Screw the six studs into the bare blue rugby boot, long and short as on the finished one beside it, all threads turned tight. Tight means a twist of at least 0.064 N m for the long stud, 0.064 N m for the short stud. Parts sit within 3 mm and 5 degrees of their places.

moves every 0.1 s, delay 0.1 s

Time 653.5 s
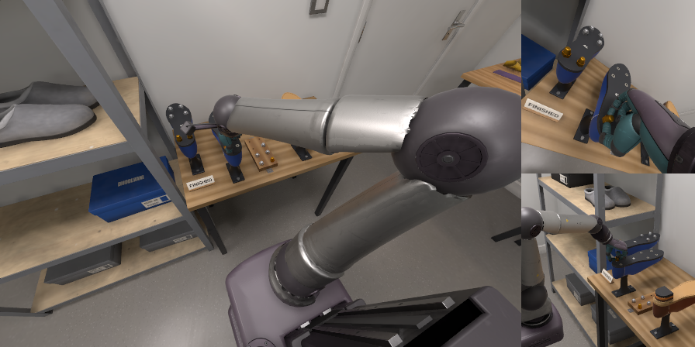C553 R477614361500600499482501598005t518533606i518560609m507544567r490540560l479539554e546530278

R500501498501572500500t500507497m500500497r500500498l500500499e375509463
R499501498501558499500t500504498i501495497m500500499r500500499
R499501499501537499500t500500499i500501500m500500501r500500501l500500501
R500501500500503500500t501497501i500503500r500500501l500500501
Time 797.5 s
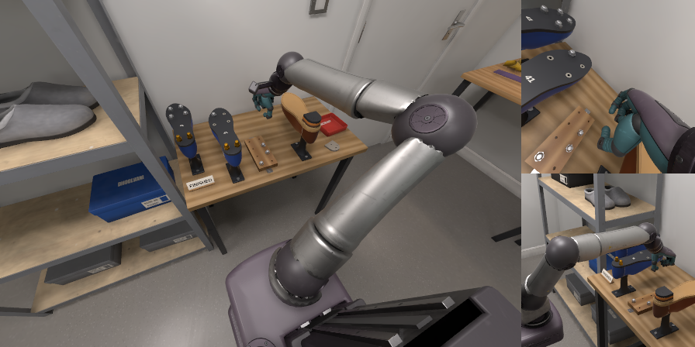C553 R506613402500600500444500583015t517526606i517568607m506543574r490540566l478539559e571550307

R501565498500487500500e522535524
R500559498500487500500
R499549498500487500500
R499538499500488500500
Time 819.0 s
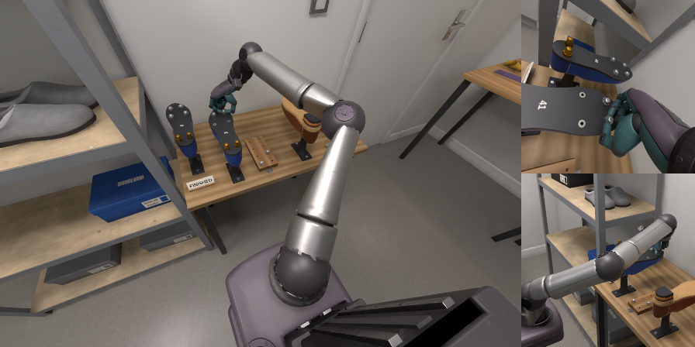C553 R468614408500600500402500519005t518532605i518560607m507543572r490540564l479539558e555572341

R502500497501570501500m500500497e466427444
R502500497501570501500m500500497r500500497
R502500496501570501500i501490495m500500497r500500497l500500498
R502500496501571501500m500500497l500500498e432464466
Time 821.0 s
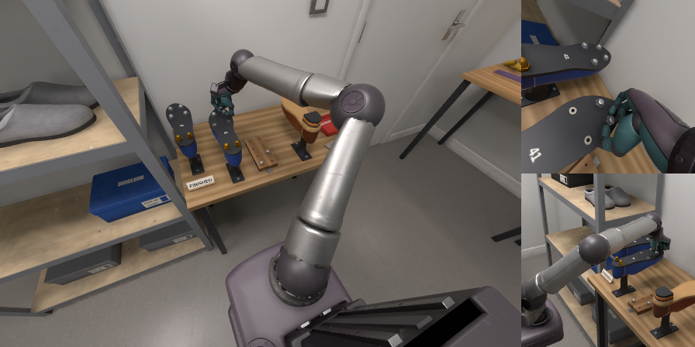C553 R468615408502600499415502553012t518528606i517566608m507543572r491540563l478540558e553560333

Ri501495500
Rt500503500i501494500
Rt500497500i501495500
R500500499500498500500t500499499i500498498
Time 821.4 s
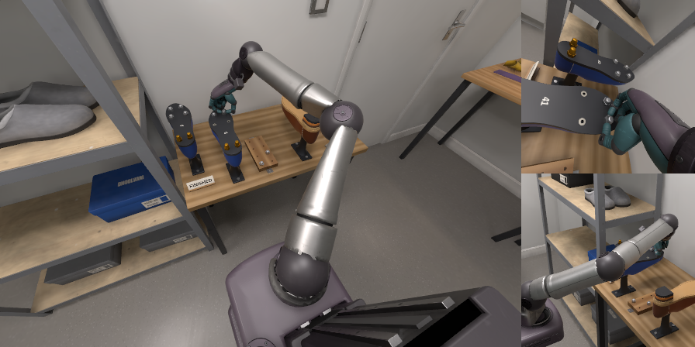C553 R468614408500600500400500508006t518532606i518562608m507543574r490540566l478539559e553574343

Rt501503497i501495496m500500498r500500497l501501498
Rt500508497i501492495m500500497l501501497
Rm500500497r500500497
R501499500500501500500t501508497i502490495m500500497r500500497l501501498
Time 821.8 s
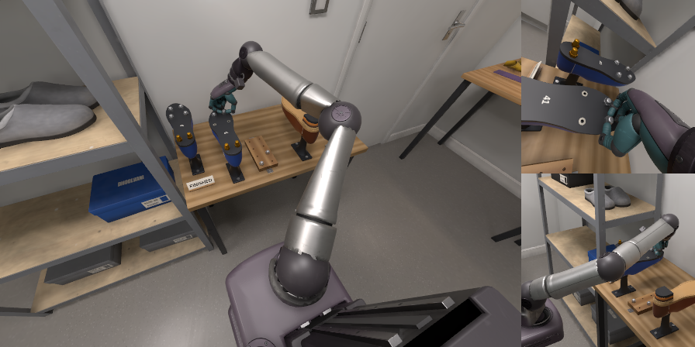C553 R468615408500600500400500505005t518532605i518560607m507543572r490541564l479540558e553575343

R501499500500517500500t501508497m500500497r500500497l501501498
R502500500500538500500i502489495m500500497l500500498e513469475
R502500499500554500500t500508497m500500497r500500497l500500498
R502501498501563500500
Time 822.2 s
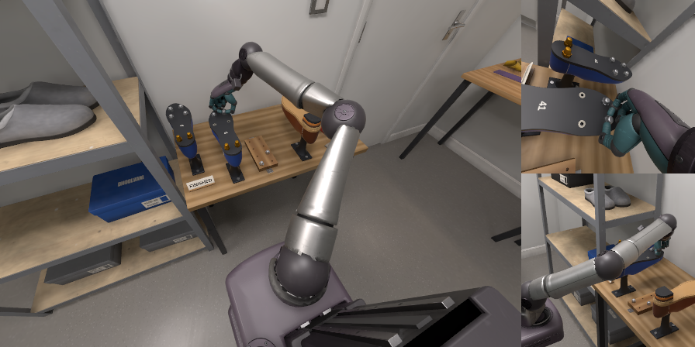C553 R468614408501600500402501520004t519533606i519560608m507543569r490541561l479540555e554571340

R502501498501566500500m500500497r500501497l500501498
R503502497501567501500e449435447
R503501497501568501500
R503501497501568501500m500501498r500501498l500501498e435464465
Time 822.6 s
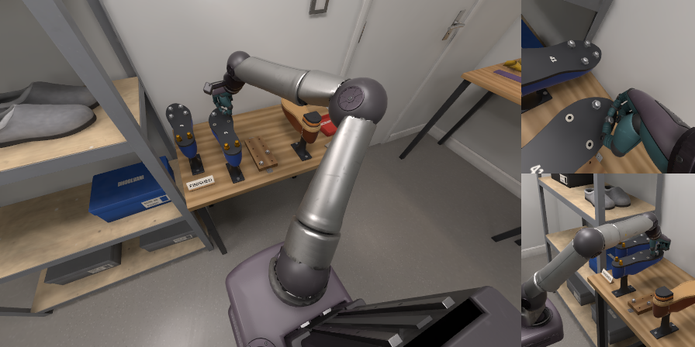C553 R468614408501600499439501579004t518533606i518560608m507543565r490541558l478541553e547550325

R503500497501569501500
R503500497502569500500
R502500496502569500500e445507508
R502500496502567499500t499507497i501491496m500501499r500501499e448517519
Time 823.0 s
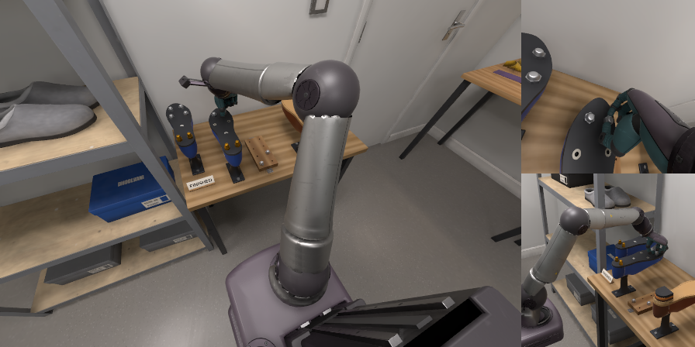C553 R469614408500600498509502600005t519533606i518560608m507544563r490542556l478542551e527541317

R501500496501552499500t500503499i501496499r500501500
Rt500499500i500501500m500500501r500500501
R502500497500498499500t500497500i500503500m500499501r500499500
R502500499500469499500t499495500i499505499
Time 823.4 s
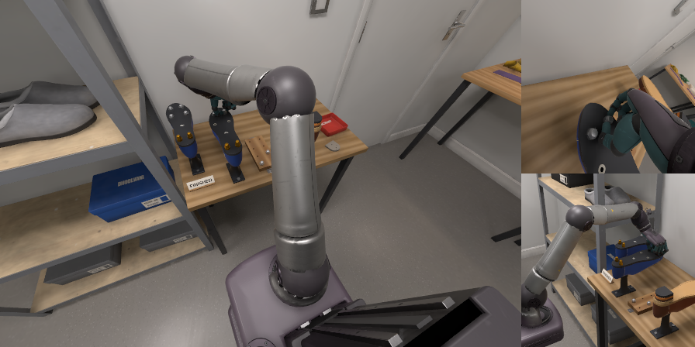C553 R469614408499600500561500579005t519533606i518560608m507545563r490543556l478542551e515545321

R502500500500449500500t499495501
R501499500500439500500t500498500i500504500m500500501r500500501l500500501e547486485
R500499500500435500500t500499500i500502500m500499505r500498503l501498503
R500499500501434500500m500500506r500499506l501498505e559505504
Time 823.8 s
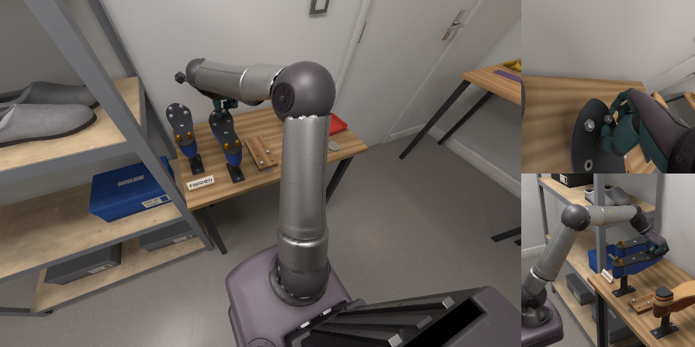C553 R469615408500600499535501594012t518527606i517565608m507544564r490542556l478542551e523541317

R499499501501434501500t499500500m500500506
R500498501501434501500l500499503
R500498502501433502500r500500502e565553544
R500497501501433502500i499501501l500500501
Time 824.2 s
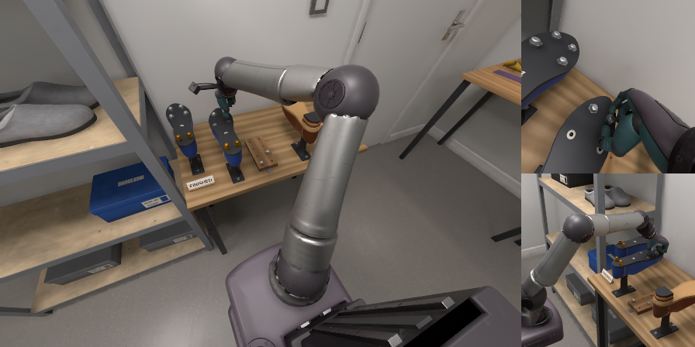C553 R469615408502600499464502593013t518527606i518566607m507544570r490541562l479540555e541545321

R501497501500433502500
R501497501500435502500t500504500i500498501m499500503r500500503l501500503e513571553
R501499500500450502500t500505500i501495500
R500500500500469502500
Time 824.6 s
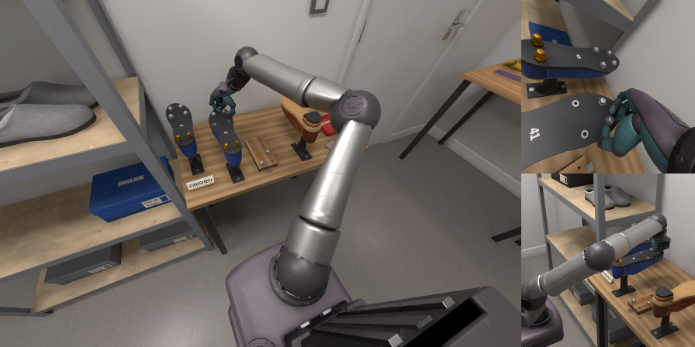C553 R468614408502600500411502545013t518527606i517567608m507544571r490540563l478540557e555565336

Ri501495500m500500501l500500501
Ri500495500
Rt500496500i500497500
R501499499500501500500t500500499i500498498
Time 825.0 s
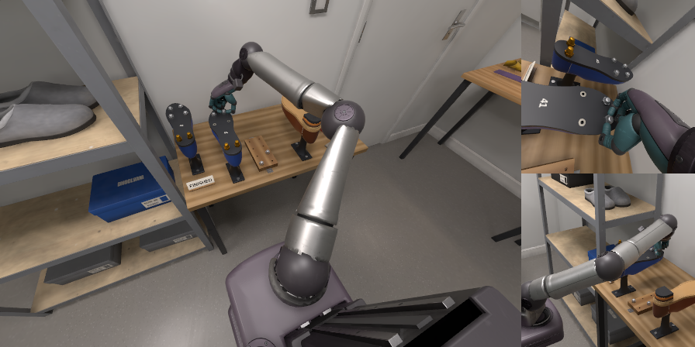C553 R468614408500600500401500511006t518532607i518561608m506544574r490540566l479539559e554573342

R501499499500519500500t500505497i501495496m500500497r500500497l500500497
R502499499500541500500t501509496i502492495l501500497
R502499498500559500500m500500497e498439454
R502500497500568500500t501508497i502490496m500500497r500500497l501501498
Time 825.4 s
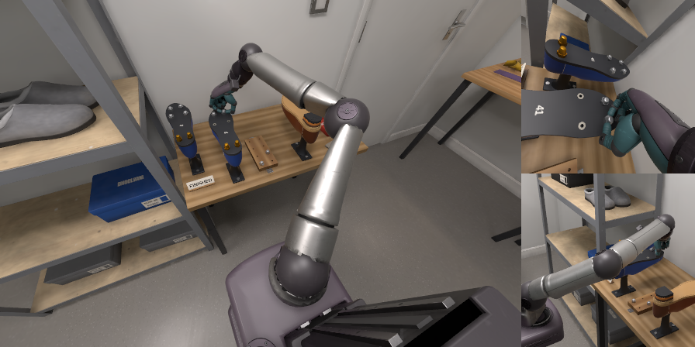C553 R468615408500600500402500520005t517532605i518560607m506544572r490540564l479539558e555569339

R502500497500570501500m500500497l500500498
R502500496501570501500m500500497r500500497l500500498e438441449
R502500496502570501500m500500497r500500497l500500498e433457459
R502499496502571501500m500500497l500501498e433474474
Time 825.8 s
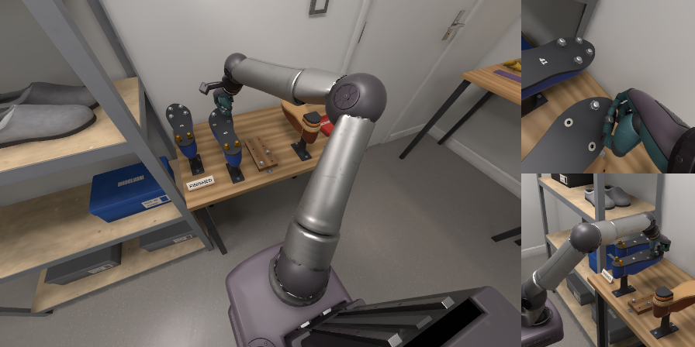C553 R468615408501600499440502580005t517533606i519561608m506544569r491540561l479540555e544547322

R502499497502572500500m500500497r500501497l500501498e436490490
R501499497502574500500
R501499497502564499500t500504498i500494497r500500499
R501499497502544499500t500501500i500499500m500500501r500499501l500500501
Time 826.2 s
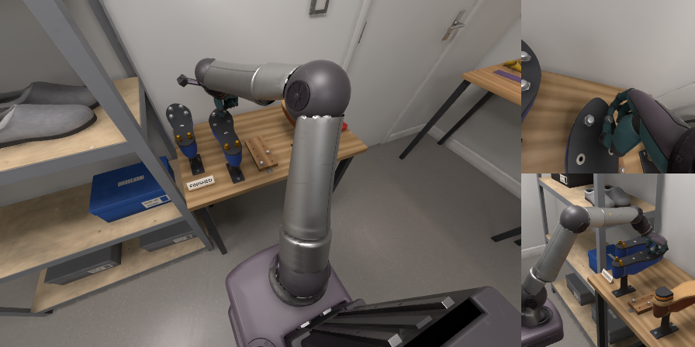C553 R469615408499600498524502597004t518533606i519561608m506544565r491541557l479541553e524541317

Rt500498500i500502500
Rt499496500i500504500
Rt499495501i500505500m500500501
Rt500497500
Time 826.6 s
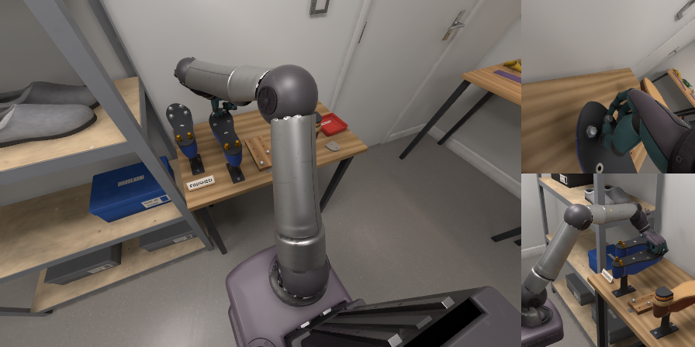C553 R469615407500600500558500582007t518531606i519563608m506544566r491540558l479541553e515544319

Rt500498500i499502500m500500503r500500502l500499502
Rm500500505l501498503
Rm500500506r499501505
R500499500500489500500m500500505r499500504l501499503
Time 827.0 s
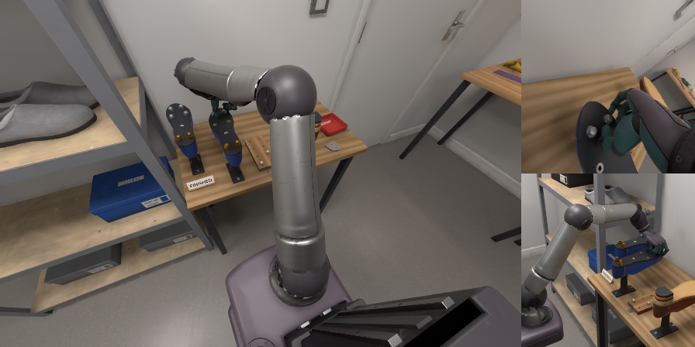C553 R469615407500600500558500581012t518528606i518566608m506544569r491540560l479539555e515544320

R501499500500468500500r500500504l500500502e526491490
R501499500500447500500m500500502r500500502l500500502
R502499500500436500500r500500502
R501499500500432500500l500500501e556499498
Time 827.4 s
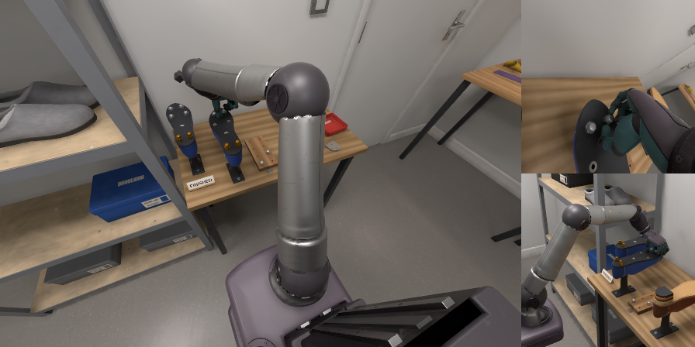C553 R469615408500600499535500594013t518527606i518566608m506543573r490540565l479539558e521542317

R500499501500431500500
R499499501501431501500i499501500e569530529
R499498501501430502500
R500498501501429502500
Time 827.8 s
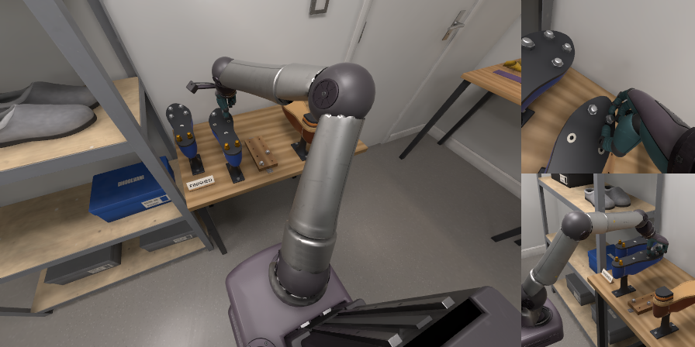C553 R469615408502600498461502592012t518527606i518566607m506543574r490540566l479539559e539544320

R501497502501428502500
R501497501500428502500t500504500i500496501l500500501e518577557
R501498500500444502500t500505500
R501500499499464502500i501495500
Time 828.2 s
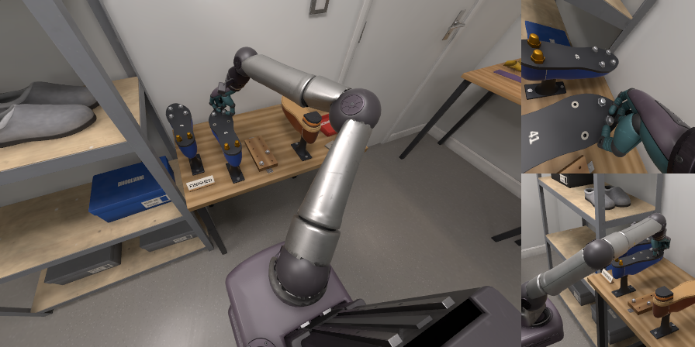C553 R468614408502600500407502538012t518528606i517566608m506543574r490540566l478539559e554564336

R501500499500482501500i501495500
Rt500497500i501495500
Rt500497500i500499499
R501500499500502500500t500501499i500497498m500500499r500500499l501501499
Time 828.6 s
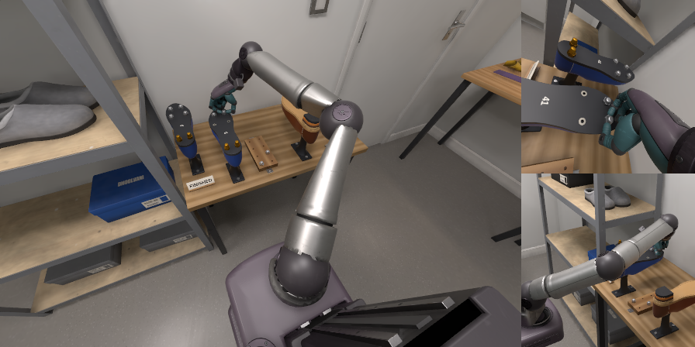C553 R468615408500600500400500507006t518531606i518561609m506543574r490540566l478539560e553574343

R501500499500521500500t501506498i501494496m500500497r500500497l501500497
R502499499500543500500t501509497i502491496l501501497
R502499498500560500500m500500497r500500497
R502500497500568501500t500508497i501490496m500500497r500500497l501500497e479430445
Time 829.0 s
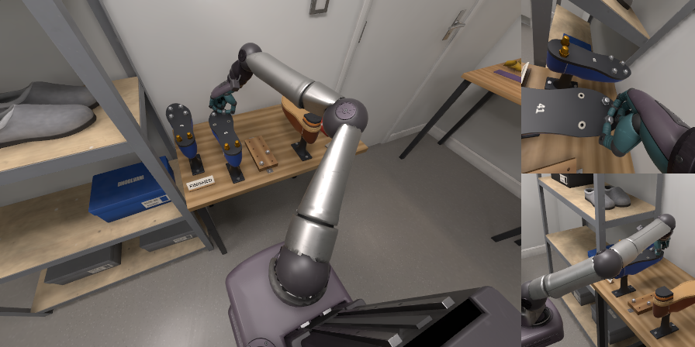C553 R468615408501600500402501517005t518532606i518560607m506544572r490540564l479539558e554569339

R502500497501570501500i501490495m500500497l501500498
R502500497501570501500m500500497r500500497l500500498e440440448
R503500497502570501500m500500497r500500497l500500498
R503500497502571501500m500500497l500500498e433473471
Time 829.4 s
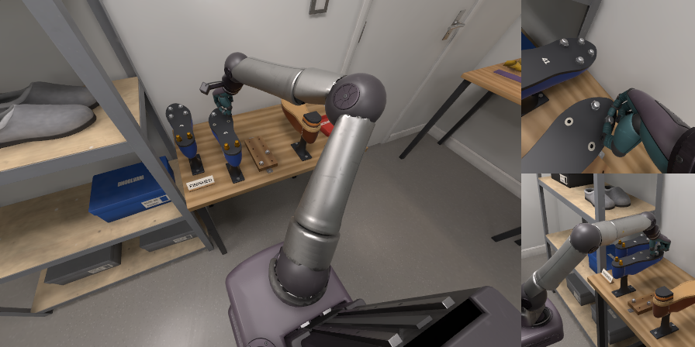C553 R468615408501600498446502584005t517533606i518561608m506544568r490540561l479539555e544547323

R503499497502573501500
R502499497502575500500t501507497m500500497r500501498l500501498
R501498496502564499500t500504499i501495498m500500499r500501499l500500499e451511512
R501498497502542499500t499500500i500500501m500500501r500500501l500500501
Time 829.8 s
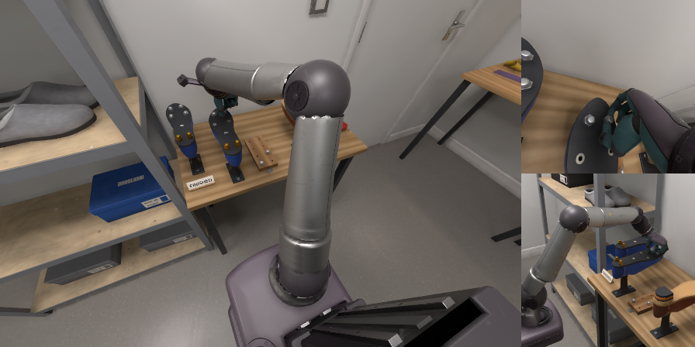C553 R469615408499600498521502598005t518533606i518561608m506544565r490540558l479540553e524541316

R501499498502509499500t499498501i500502500
R502499499501473500500t499495500i499504499
R502500500500448500500t499495501i499504499
R502499500500436500500t500497500e551493491
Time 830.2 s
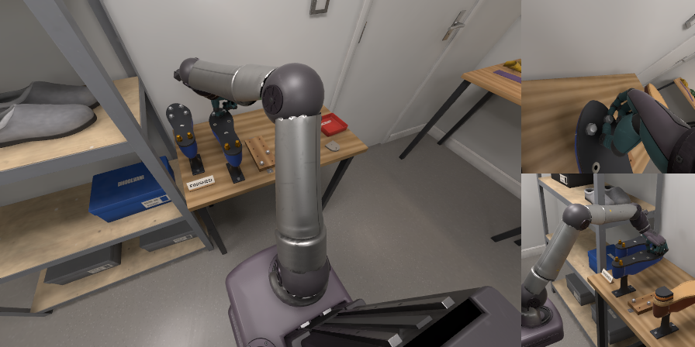C553 R469615407500600500543500590008t518531606i518563608m506544566r491540559l478540553e519542318

R500499500501432500500i500502500m500500503r500500502l500500502
R500499501501432500500m500500505r500500503l500499503
R499499501501431501500r500500503l501499502e569535533
R500498502501430502500i500501501l500500502
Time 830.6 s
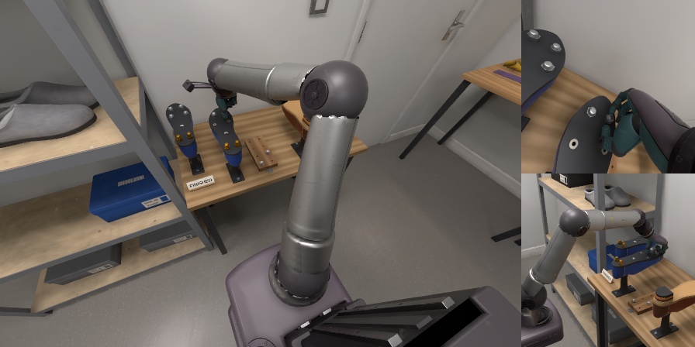C553 R469615408502600498473502596012t517528606i518566607m506543568r491540561l478539555e535542317

R500497502501429502500r500500501
R501497502500427502500l500500501
R501497501500429502500t500505500i500496501m500500504r500500504l501500503e512575557
R501499500500447503500
